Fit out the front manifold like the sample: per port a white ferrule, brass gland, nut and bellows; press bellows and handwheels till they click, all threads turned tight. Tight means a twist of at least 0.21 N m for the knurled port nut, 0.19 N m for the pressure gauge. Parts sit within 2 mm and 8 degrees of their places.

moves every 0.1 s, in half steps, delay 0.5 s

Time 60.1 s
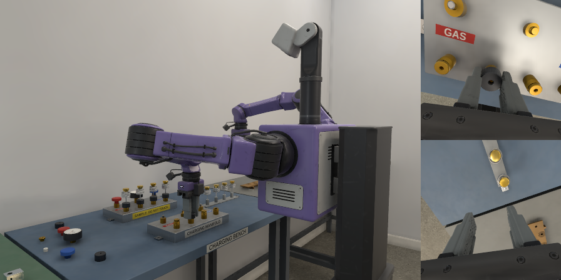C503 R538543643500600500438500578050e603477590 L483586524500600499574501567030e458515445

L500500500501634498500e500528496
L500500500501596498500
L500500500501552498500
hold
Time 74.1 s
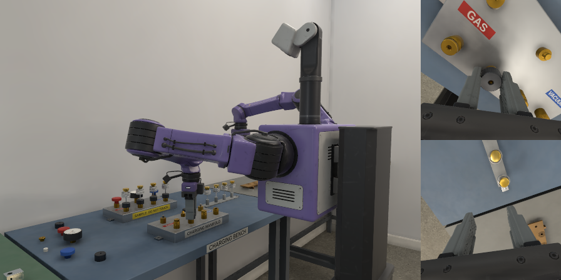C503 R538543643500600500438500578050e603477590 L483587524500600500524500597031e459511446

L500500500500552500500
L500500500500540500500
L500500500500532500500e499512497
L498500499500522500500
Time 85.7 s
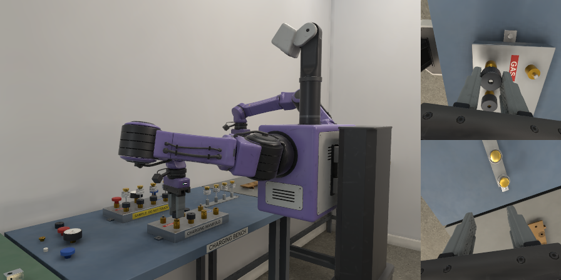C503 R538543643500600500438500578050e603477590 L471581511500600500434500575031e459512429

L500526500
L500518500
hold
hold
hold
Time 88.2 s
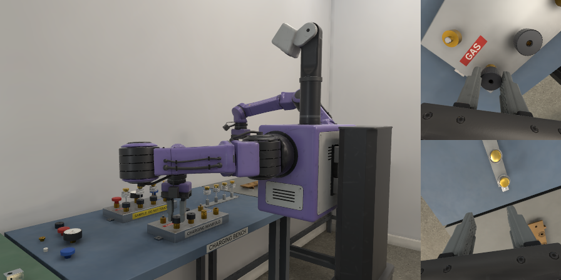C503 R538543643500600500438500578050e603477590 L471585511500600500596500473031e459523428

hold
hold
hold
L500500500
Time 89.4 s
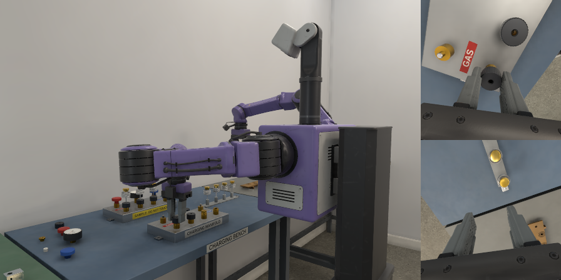C503 R538543643500600500438500578050e603477590 L471585511500600500588500452031e459525428

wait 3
L500500500500490500500
L500502500500452500500
L500502500500412500500
L500502500500382500500e499484502
L500502500500370500500
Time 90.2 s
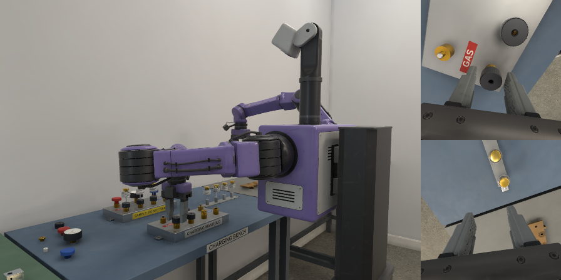C503 R538543643500600500438500578050e603477590 L471585511500600500588500452044e459525428

L501500498500364500500e499488502
L500500500500364500500
L500500500500364500500
L500500500500364500500e500480500
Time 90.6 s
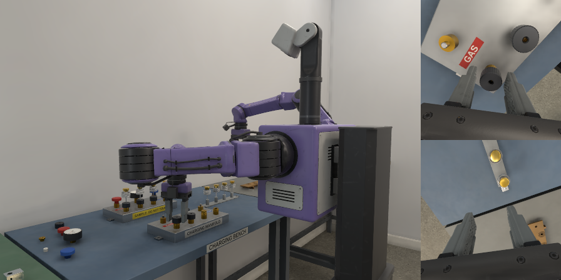C503 R538543643500600500438500578050e603477590 L471586511500600500598500481044e459524428

L500500500500364500500
L503500499500364500500e501484503
L500498500500364500500
L500500500500364500500
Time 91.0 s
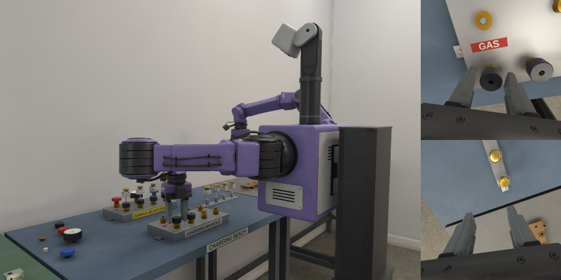C503 R538543643500600500438500578050e603477590 L471586511500600500578500563044e459520429

L500500500500366500500e501484503
L500500500500366500500
L500500500500364500500
L500500500500364500500e501480506
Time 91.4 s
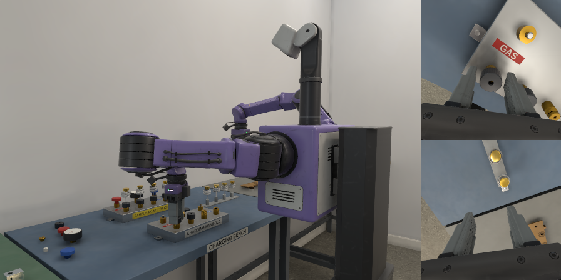C503 R538543643500600500438500578050e603477590 L471586511500600500520500598044e459518429

L500500500500364500500
L500500500501364498500e502482504
L500500500501364498500
L500498500501364498500e503480502
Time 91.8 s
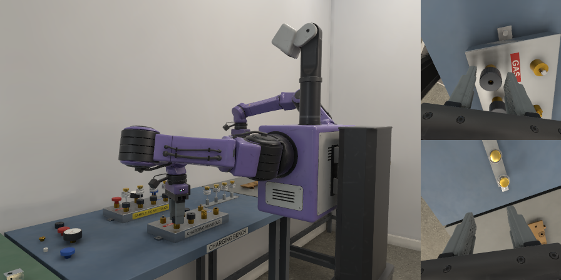C503 R538543643500600500438500578050e603477590 L471586511500600500445500584044e459514429

L501498498500366500500
L501500498498364499500e503478507
L500500500498364499500
L500500500500364500500e505476508
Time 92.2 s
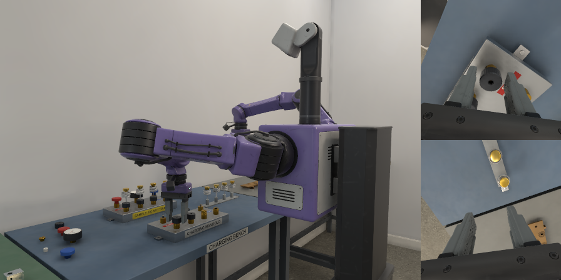C503 R538543643500600500438500578050e603477590 L471586511500600500402500520044e459511430

L500500500500364500500
L500500500500364500500e506474506
L500498500500366500500
L500498500500366500500e506472509
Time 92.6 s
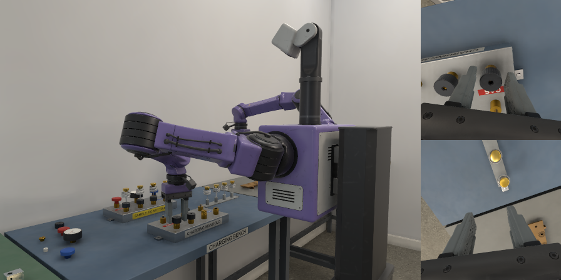C503 R538543643500600500438500578050e603477590 L471586511500600500416500445044e460507431

L500500500500364500500
L500500500501374498500e508472510
L500500500500412500500
L500500500500454500500
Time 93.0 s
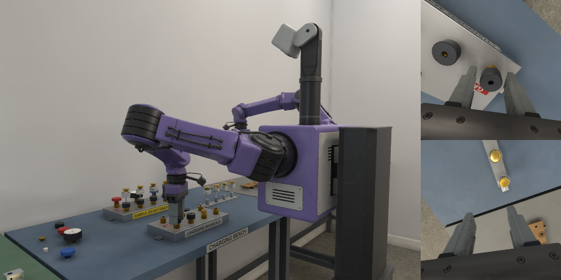C503 R538543643500600500438500578050e603477590 L471586511500600500480500402044e461502433

hold
hold
hold
L500498500500500500460
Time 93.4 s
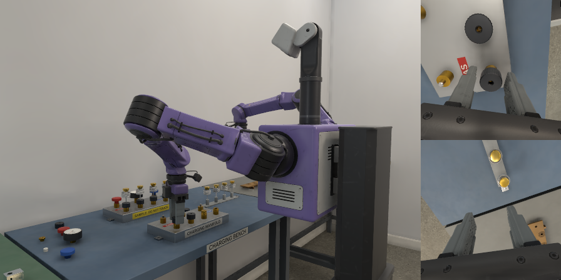C503 R538543643500600500438500578050e603477590 L471586511500600500552500415044e462497435

L500498500500500500460
L500500500500500500461
L500500500
hold
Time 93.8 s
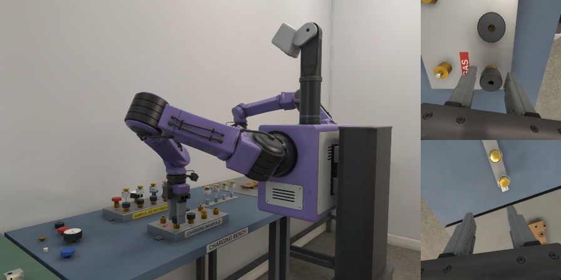C503 R538543643500600500438500578050e603477590 L471586511500600500563500422044e463496435

L500500500500528500500
L500500500500570500500e494522491
L500500500500608500500
L500500500500628500500e490538486
L500500500500636500500
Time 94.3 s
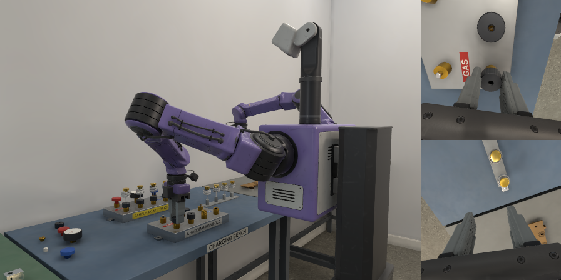C503 R538543643500600500438500578050e603477590 L471586511500600500563500422031e463496435

L500500500500638500500
L500500500500638500500e493530488
L500500500500638500500
L500500500500638500500
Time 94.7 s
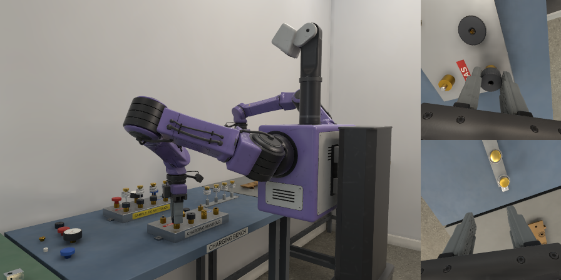C503 R538543643500600500438500578050e603477590 L471586511500600500517500401031e462499434

L500500500500638500500e495528490
L500500500500638500500
L500500500500638500500
L500500500500638500500e497526491
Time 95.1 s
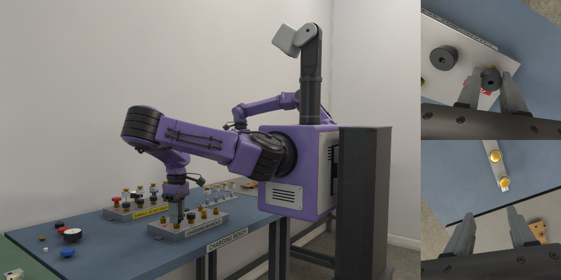C503 R538543643500600500438500578050e603477590 L471586511500600500450500413031e461503432

L500500500500638500500
L500500500500638500500
L500500500500638500500e498524496
L500500500500638500500
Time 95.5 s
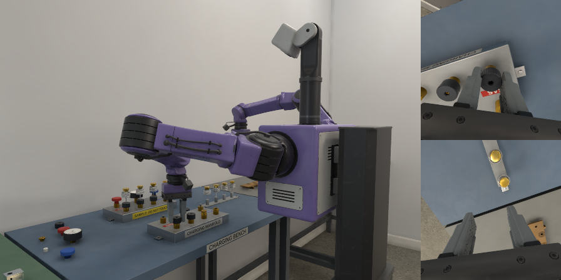C503 R538543643500600500438500578050e603477590 L471586511500600500403500475031e460508431

L500500500500638500500
L500500500500638500500e498524492
L500500500500638500500
L500500500500638500500
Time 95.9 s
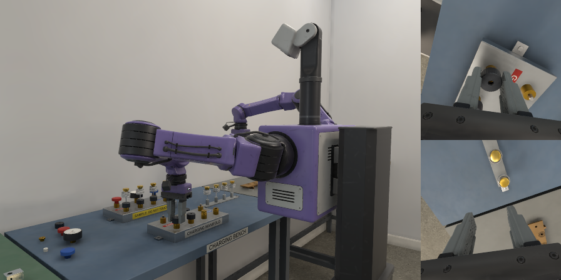C503 R538543643500600500438500578050e603477590 L471586511500600500415500552031e459512430

L500500500500638500500e499522494
L500500500500638500500
L500500500500638500500
L500500500500638500500e498520496
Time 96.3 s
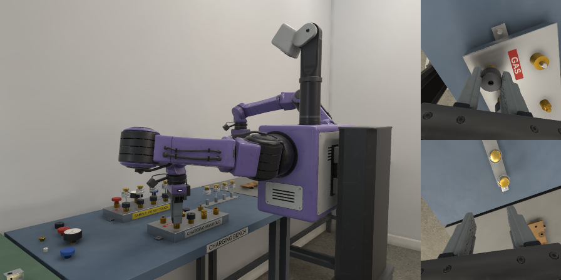C503 R538543643500600500438500578050e603477590 L471586511500600500478500598031e459515429

L501500498500638500500
L501500498500638500500
L501500498500638500500e501518498
L501500498500638500500
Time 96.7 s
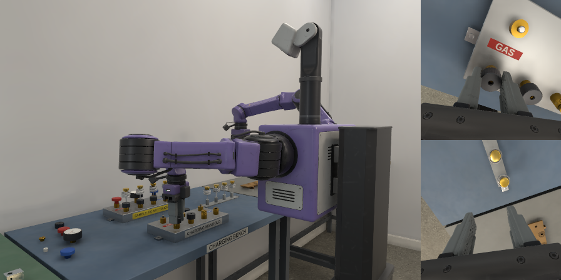C503 R538543643500600500438500578050e603477590 L471586511500600500554500584031e459519429

L500500500500638500500e501522498
L500500500500610500500
L500500500500566500500
hold
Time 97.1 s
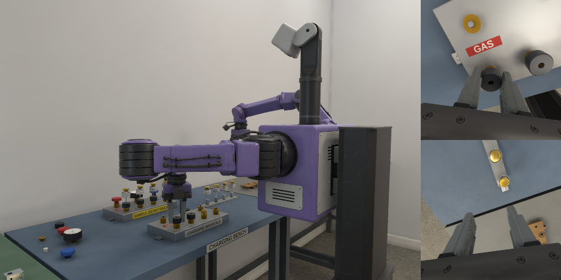C503 R538544643500600500438500578050e603477590 L471586511500600500598500520031e459522428

hold
hold
hold
L500500500500502500513
